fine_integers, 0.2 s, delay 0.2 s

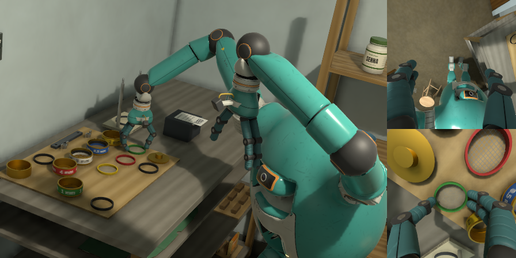R 217 -639 830, -1 -1 -100, 98 -20 -1, 59, tips 0 -38 145, 12 37 146, -12 37 147. L 423 121 1205, 0 0 -100, 0 -100 0, 126, tips 0 75 145, 12 -74 147, -12 -74 147. Base. Camera 1266 1095 1774, -55 -74 -39, -83 54 15
21710,-63851,82969,24338,19820,-199,5860,0,-3848,14548,1152,3724,14632,-1151,3721,14664,42293,12072,120498,31398,9,29,12610,0,7514,14544,1152,-7404,14656,-1151,-7404,14655,0,0,0

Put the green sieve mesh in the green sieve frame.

21675,-63813,82891,24334,19821,-200,4106,0,-2817,14458,1152,2920,14545,-1152,2909,14578,42328,12051,120457,31401,9,22,12610,0,7514,14544,1152,-7404,14655,-1152,-7404,14655,4,12,-2
